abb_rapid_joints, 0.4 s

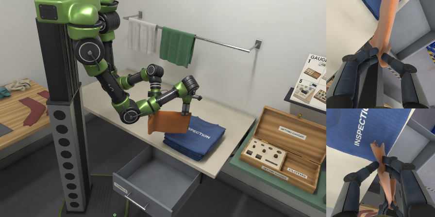R joints -18 21 96 37 -97 124, 558 -1 1062, 0 0 -100, -9 -100 0, 4, tips 0 -12 145, 12 8 146, -12 10 146. L joints -28 -2 127 33 -98 137, 378 -4 1061, -1 0 -100, 11 -99 0, 4, tips 0 9 143, 12 -13 145, -12 -12 146. Torso joints 758. Base. Camera 330 -1215 1854, 7 84 -53, 100 -3 8
T_ROB_R: MoveAbsJ [-17.6,21.0,96.2,36.6,-97.2,124.0], vmax, fine, tool0;
T_ROB_R: g_MoveTo 3.8;
T_ROB_R: Set_thumb [0.0,-11.7,144.6];
T_ROB_R: Set_index [11.5,8.1,146.0];
T_ROB_R: Set_middle [-11.5,10.2,146.1];
T_ROB_L: MoveAbsJ [-28.1,-2.3,126.6,32.6,-97.6,136.9], vmax, fine, tool0;
T_ROB_L: g_MoveTo 4.4;
T_ROB_L: Set_thumb [0.0,8.9,143.5];
T_ROB_L: Set_index [11.5,-12.9,145.4];
T_ROB_L: Set_middle [-11.5,-12.2,145.7];
Set_torso [757.9];
Set_base [0.0,0.0,0.0];

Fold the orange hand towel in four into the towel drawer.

T_ROB_R: MoveAbsJ [-17.7,21.0,96.2,36.5,-97.2,124.1], vmax, fine, tool0;
T_ROB_R: g_MoveTo 0.0;
T_ROB_R: Set_thumb [0.0,4.4,136.8];
T_ROB_R: Set_index [11.5,-3.8,140.7];
T_ROB_R: Set_middle [-11.5,-3.0,140.4];
T_ROB_L: MoveAbsJ [-28.1,-2.3,126.7,32.6,-97.6,136.9], vmax, fine, tool0;
T_ROB_L: g_MoveTo 0.0;
T_ROB_L: Set_thumb [0.0,-2.8,138.0];
T_ROB_L: Set_index [11.5,-1.5,140.8];
T_ROB_L: Set_middle [-11.5,-0.7,140.9];
Set_base [21.2,9.3,-13.6];
